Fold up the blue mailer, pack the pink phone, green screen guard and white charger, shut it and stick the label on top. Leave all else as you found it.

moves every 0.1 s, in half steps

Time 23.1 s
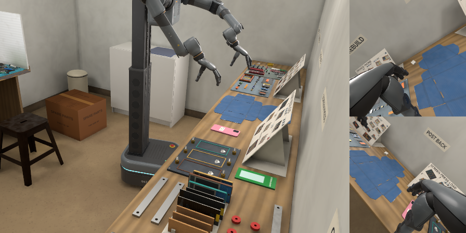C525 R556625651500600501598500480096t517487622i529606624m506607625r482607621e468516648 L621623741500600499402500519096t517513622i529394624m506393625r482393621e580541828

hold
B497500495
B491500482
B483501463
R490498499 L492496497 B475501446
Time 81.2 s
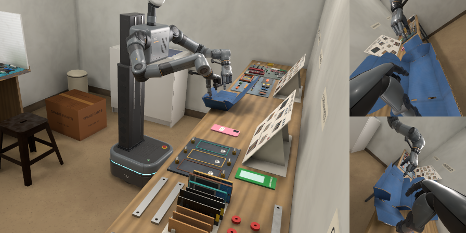C525 R573646674525597500556486581046t516504624i527588625m506544575r487540567e461623662 L599658736509599494492507599068t517511622i529396624m506456575r487460566e561627844

R559488570479484511500 L514490553499470522500
R548514570486490504500 L514494553501472520500e491488538
R540530571494492499500 L511498549499472520500
R538534571496494499500 L508504541497470519500
R536538566496494499500 L504508530494470517500
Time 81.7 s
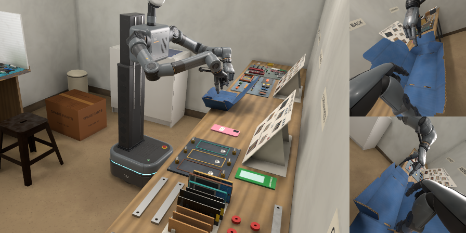C525 R585651693522597492549496587046t516504624i527588625m506544575r487540567e478622668 L601658749492599491464505593068t517511622i529396624m506456575r487460566e557625854

R533548560498494498500 L503508520492468513500
R524560543498496498500 L502508516492468511500
R515568520 L502508514489468510500
R507574505 L500508512489468510500
R502574500 L498510512489468510500
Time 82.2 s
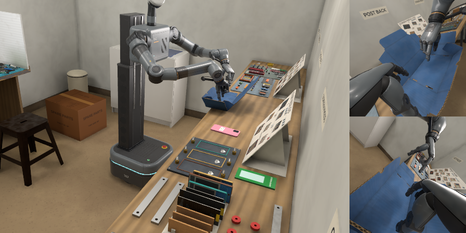C525 R590669700522597492547497588046t516504624i527588625m506544575r487540567e483627674 L602660753486597478437508577068t517511622i529396624m506456575r487460566e551629860

R500566498 L500512514489468510500
R500548498 L500516514490468512500
R502534500 L498516514489466510500
R500528500 L496518515489466510500
R498528498 L496518515489468510500
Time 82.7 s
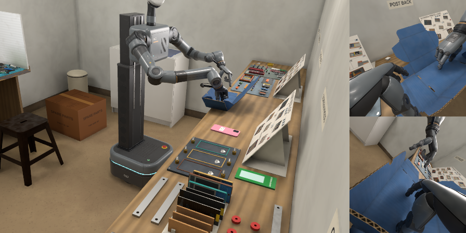C525 R590677700524597492547496588046t516503624i527588625m506544575r487540567e482631676 L601664757486592464415508553068t517511622i529396624m506456575r487460566e542637863

L498522514490468512500
Rt501501500i500502500 L498524514490468512500
L496524515490468512500
L494522515490468512500
Rt502502500i500502501 L492524515489468510500
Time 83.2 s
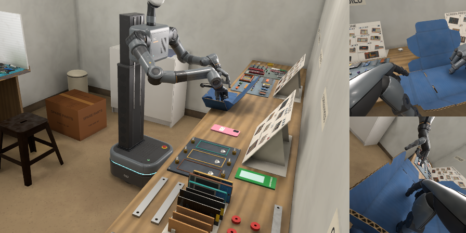C525 R590677700524597492547496588046t516503623i527588625m506544575r487540567e482631676 L599669761490586450403503524068t517511622i529396624m506456575r487460566e530646864

Ri500503501 L495518511493474507500
L501510504
hold
Rt502501501 L506504497500500502500
hold
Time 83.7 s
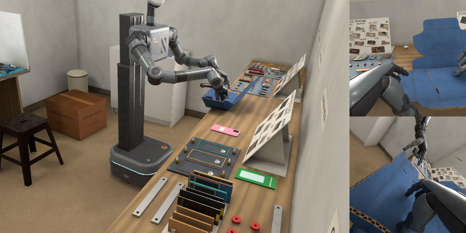C525 R590677700524597492547495588046t516504623i527588625m506544575r487540567e482631676 L598670762492585448401500515068t517511622i529396624m506456575r487460566e525649863

L504502497
hold
Rt501505500i500498500m500500499r500500499
Rt501509500i500493500m500500497r500500497 L508506497
Rt501512500i499491500
Rt501511500i499492500m500500497r500500497
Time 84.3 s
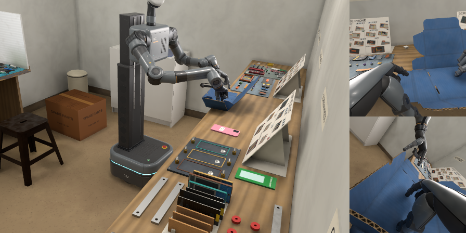C525 R590677700524597492547495588042t515506623i527586625m506544572r487540564e482631676 L598671762492585448401500516068t517511622i529396624m506456575r487460566e525649863

Rt502506500i500494500m500500497r500500497
Rt502503500i500497500m500500497r500500497
Rt502501500i500498500m500500497r500500497
Rt502500500i500499500r500501498
Ri500500501r500501500
Rt502499500i500501500m500500502r500500502
Rr500500503
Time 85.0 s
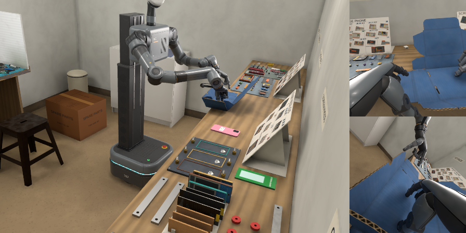C525 R590677700524597493547495588042t515507623i527586625m506544569r487541561e482631677 L598671762492585448401500516068t517511622i529396624m506456575r487460566e525649863

Rt502498501m500500503
Rm500500502r500500502
R497528496m500500502
Rm500500502r500499502
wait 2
Ri500502501
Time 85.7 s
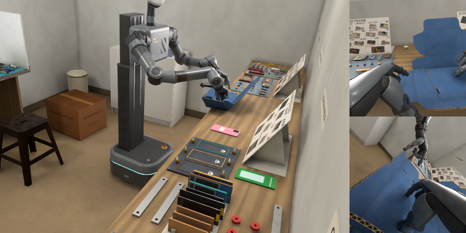C525 R590677700524597492547496588042t515507624i527586625m506544573r487540565e482631677 L598671762492585448401500516068t517511622i529396624m506456575r487460566e525649863

hold
Rm500500501
Ri500502500
Rr500500501
hold
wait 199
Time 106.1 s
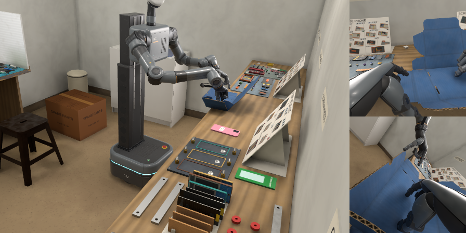C525 R590677700524597492547496588041t515507624i527586625m506544574r487540566e482631677 L598671762492585448401500516068t517511622i529396624m506456575r487460566e525649863

L501518480502488500500t500501500i500499500
L501528462502478500500e494532454
L516520453502476502500
L536506456503480504500
L547502461505480505500
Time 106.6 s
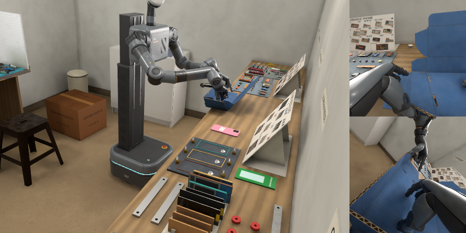C525 R590677700524597492547496588041t515507624i527586625m506544574r487540566e483631677 L602674754500586448400499500071t516513622i529395624m506456575r487460566e527655851

L548498467505478505500
L534496469505474507500t501499500
L518496473507468507500
L505496477509464507500t502498501
L497498480511462507500e514502441
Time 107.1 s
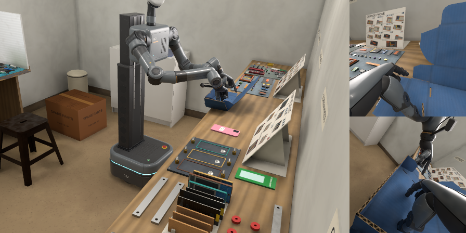C525 R590677700524597492547496588041t515507624i527586625m506544574r487540566e482631677 L608672747507588454404494474071t516513622i529395624m506456575r487460566e533657835

L491500481511462507500t502498501
L494502485511468507500t502499500i500501500
L511506492505494503500
L531508502498522498500
L540510510493536495500t501501500
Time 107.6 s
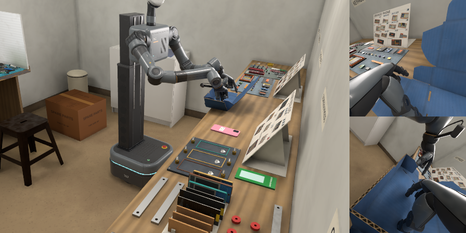C525 R590677700524597492547496588041t515508624i527587625m506544574r487540566e482631677 L609672745510591460408493461067t518510622i529396624m506456575r487460566e536656828

L540508510491538495500t501501500
L538508509491538495500t500501500
L537506507491536495500t499501500
L537508507492536497500
L535508507492536497500t499498501i500502501e521476537
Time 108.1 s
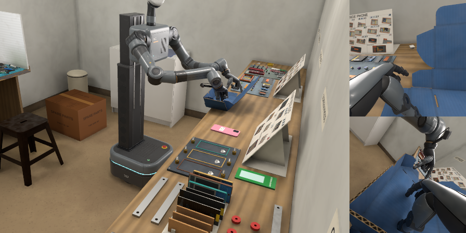C525 R590677700524597492547496588041t515507624i527586625m506544574r487540566e482631677 L619674748497587451400496500069t517512622i529396624m506456575r487460566e539653838

L531506504493536495500t500501500i500499500
L526506500493538497500
L517506494496538499500
L510504486500538498500
L504504483502538500500
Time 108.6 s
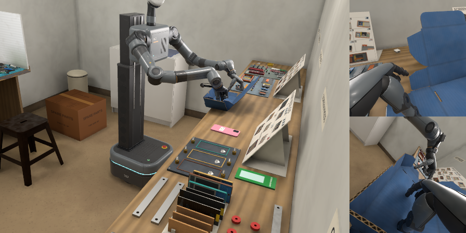C525 R590677700524597492547496588041t515507624i527586625m506544574r487540566e482631676 L623674747481585451406499535071t517513622i529395624m506456575r487460566e547645844

L498504484502536500500
L479504493502528500500
L460502504500518500500
L443504512500510498500
L439504515500506498500
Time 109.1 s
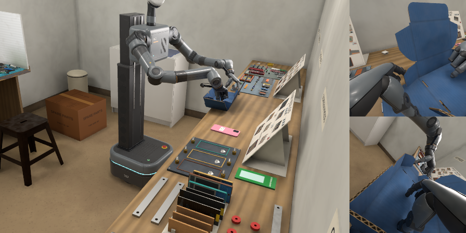C525 R590677700524597492547496588041t515507624i527586625m506544574r487540566e482631676 L614674747474586456415501552071t517513622i529394624m506456575r487460566e547642849

L461504508
L488504502
Li500502501
hold
L503504495500498502500
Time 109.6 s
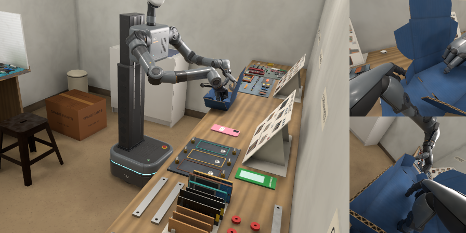C525 R590677700524597492547496588041t515507624i527586625m506544574r487540566e482631676 L609674749474586456415501553071t517513622i529396624m506456575r487460566e544643852

L498504488501486504500
L493504481501472504500
L491502477501466506500
L488502475501468506500
L487502467501478504500i500499499
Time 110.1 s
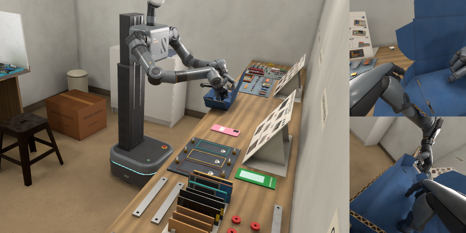C525 R590677700524597492547496588041t515507624i527586625m506544574r487540566e482631677 L606674744481585451405497530070t517513622i529397624m506456575r487460566e540649848

L486502460
L485502454i500498499
L483504454i500496499
L483506454
L485506454i500496499
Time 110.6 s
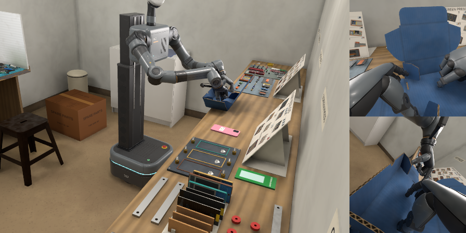C525 R590677701524597492547496588042t515506624i527586625m506544574r487540566e482631676 L602673735482585450404497528071t515513622i529396624m506456575r487460566e539652840

L486508456t502499501i500497499
L488508461i500497499
L492508469
L497506478t501499500i500502500
L503504495t500496501i500507502m500500499r500500499
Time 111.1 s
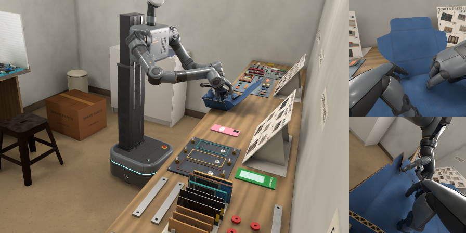C525 R590677700524597492547496588041t515507624i527586625m506544574r487540566e482631677 L599674726482585450404496529069t517511622i529395624m506456575r487460566e540653833

L510502515m500500498r500499498e503494518
L519500534i500503501e503492532
L525500547t499500500m500500501r500500501e499490538
L526500553i500499500e498490543
L528498555500498500500t500499500i500501500
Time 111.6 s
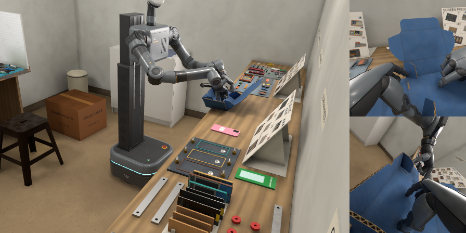C525 R590677700524597492547496588041t515507624i527586625m506544574r487540566e482631677 L603673735482585450404497528064t517508623i529399625m506456574r487460566e540651841

L526498557
L525496551
L519500532
hold
hold
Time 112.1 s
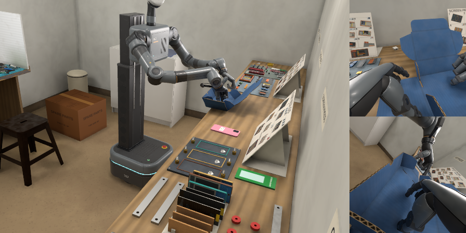C525 R590677700524597492547496588041t515507624i527586625m506544574r487540566e482631677 L607672746483585450404497528061t517506623i528401625m506456575r487460566e539649849

hold
hold
L500496500487502506500t500503500i500498500
L498488500473502510500
L498484502467500513500i500498500
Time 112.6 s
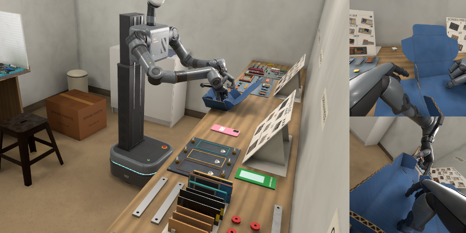C525 R590677700524597492547496588041t515507624i527586625m506544574r487540566e482631677 L606670746479577440404496529065t517509623i529399625m506456575r487460566e537650850

L498486500465502513500
L498486500465502513500
L498486500467502513500
L498486500467502513500
L498486500467500513500
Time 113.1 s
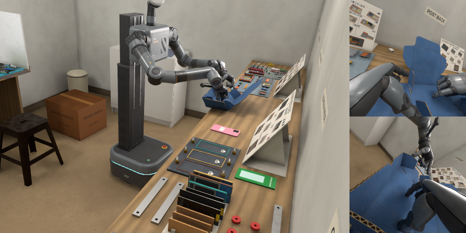C525 R590677700524597492547496588041t515507624i527586625m506544574r487540566e482631677 L604664746470551420405495532066t517509623i529398625m506456575r487460566e531651854

L496486499467500513500
L498486498467502511500
L497490496467502511500
L497492492469500512500
L493492481477500509500
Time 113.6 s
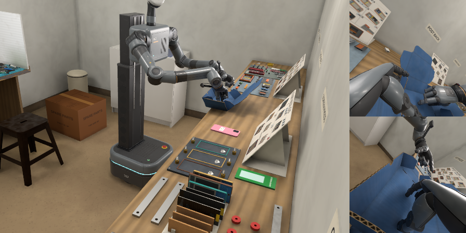C525 R590677700524597492547496588041t515507624i527586625m506544574r487540566e482631677 L602659745466524409406495534066t517509623i529398625m506456575r487460566e526654855

L488492469487502506500
L484498458494502503500
L485502454498500500500t500501500i500499500
L492510461497500496500
L498518472497500490500
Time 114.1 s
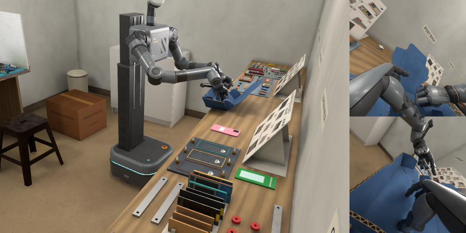C525 R590677700524597492547496588041t515507624i527586625m506544574r487540566e482631677 L598658736465517408406497535066t517510623i529398625m506456575r487460566e526656849

L504522483494498485500
L509524491494498483500t500501499i500497499
L523522491494498483500
L534516485492498483500t500502499
L540518482491498481500i500498499
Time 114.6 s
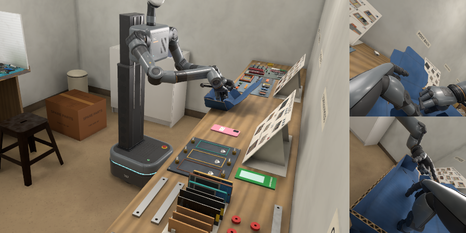C525 R590677700524597492547496588041t515507624i527586625m506544574r487540566e482631677 L603662732470515406407516533068t520511622i529397624m506456575r487460566e526658843

L538520482491498479500t497502500
L525518488494498485500t495503499
hold
Lt495504498
hold
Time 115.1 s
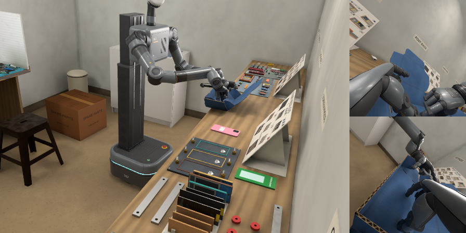C525 R590677700524597492547496588041t515507624i527586625m506544574r487540566e482631676 L606664730472515405408525531070t515514621i528399625m506456575r487460566e527660836

L504504497
Lt501499501
Lt502498501
hold
L504502497
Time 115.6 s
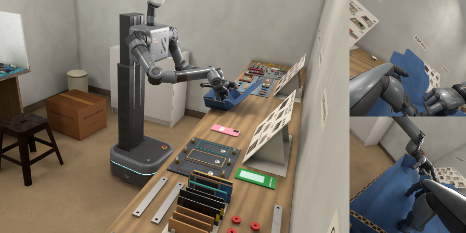C525 R590677700524597492547496588041t515507624i527586625m506544574r487540566e482631677 L606664730472514405408526531069t516513622i528399625m506456575r487460566e526660836

L504488501
L507472507
L510462511
L510462513
L508476515508492503500e515480546
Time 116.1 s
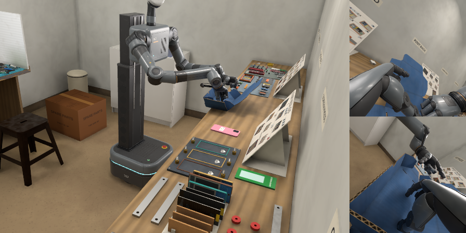C525 R590677700524597492547496588041t515507624i527586625m506544574r487540566e482631677 L608656733473515405408525530068t516512622i528399625m506456575r487460566e528658840

L507492519517484508500e513474563
L503500520521482507500e491490540
L500502516521482507500e463518497
L502506514523478509500e443536468
L505510518525476508500e439536454
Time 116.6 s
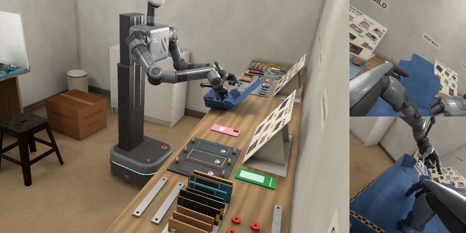C525 R590677700524597492547496588041t515507624i527586625m506544574r487540566e482631677 L608656739488534407402513517068t516512622i528399625m506456575r487460566e523659845

L505512521527474508500e447530451
L505512523527474508500e455522454
L505510523527474508500
L503508524530474510500
L503508522530476510500e491506477
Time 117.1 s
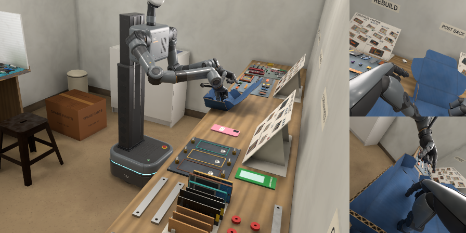C525 R590677700524597492547496588041t515507624i527586625m506544574r487540566e482631677 L608658747506557418400503495068t516512622i528399625m506456575r487460566e512664834

L503508520527476508500e510500499
L501508520527476508500e514498498
L501508520530476510500
L501506520530476510500
L501506520527476508500
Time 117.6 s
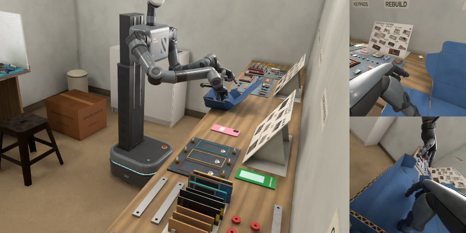C525 R590677700524597492547496588041t515507624i527586625m506544574r487540566e482631677 L608660754517576438404500473068t516512622i529399625m506456575r487460566e514664830

L499506518527476508500e524496484
L501506518530476510500e535492487
L500510516528478510500e535490487
L499518510523480509500e529492492
L497532505519484507500e515496494
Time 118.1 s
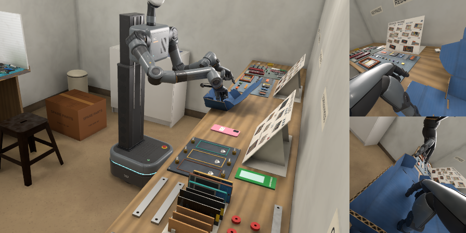C525 R590677700524597492547496588041t515507624i527586625m506544574r487540566e482631677 L607662759521589460411501455068t516512622i529399625m506456575r487460566e522663827

L497550494e496502501
L495556480
L489544465
L485524454e504500483
Re498500498 L484510446e520494485
